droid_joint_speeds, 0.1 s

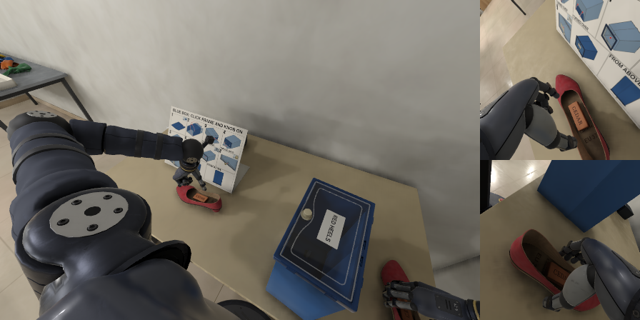R joints 69 58 -105 84 127 -51 -96, 447 -282 40, 0 0 -100, -15 99 0, 80, tips 15 -1 124, 21 94 125, 4 94 125, -12 95 121, -28 96 107. L joints 68 90 -97 120 59 -80 138, 339 464 118, 4 -27 -96, 15 -95 28, 54, tips 15 1 124, 15 -94 126, 6 -44 74, -10 -40 66, -21 -39 59. Torso joints 741. Base. Head 39 45. Camera 113 51 695, 55 44 -71, 63 -78 0

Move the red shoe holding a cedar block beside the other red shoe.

[0.00, 0.00, 0.00, 0.00, 0.00, 0.00, 0.00, 0.26, 0.000, 0.025, 0.000, 0.000, -0.025, 0.000, 0.000, -0.024, 0.000, 0.000, -0.029, 0.005, 0.000, -0.020, 0.009, 0.00, 0.00, 0.00, 0.00, 0.00, 0.00, 0.00, 0.43, 0.000, 0.000, 0.000, 0.000, 0.000, 0.000, 0.000, 0.000, 0.000, 0.000, 0.000, 0.000, 0.000, 0.000, 0.000, 0.000, 0.000, 0.000, 0.00, 0.00, 0.00]
